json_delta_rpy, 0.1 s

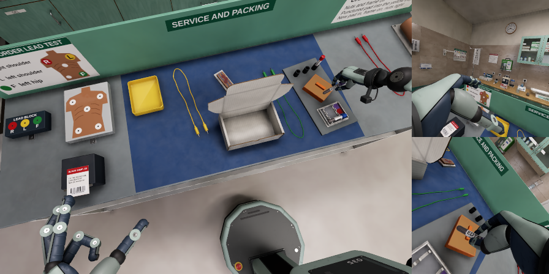R 636 -311 103, 6 7 -100, 96 28 7, 2, tips 13 29 104, 13 48 105, 6 38 53, -8 36 47. L 362 402 497, 83 -36 -42, -50 -82 -29, 81, tips 13 11 103, 20 -89 104, 5 -89 105, -8 -33 56. Base. Camera 350 261 779, 29 -5 -95, -24 -97 -2

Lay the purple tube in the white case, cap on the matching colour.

{"right": {"position": {"x": -13.2, "y": -3.4, "z": -10.7}, "rotation": {"roll": 5.8, "pitch": 2.4, "yaw": -1.4}, "grip": 0.00}, "left": {"position": {"x": -0.1, "y": -0.5, "z": 0.2}}}
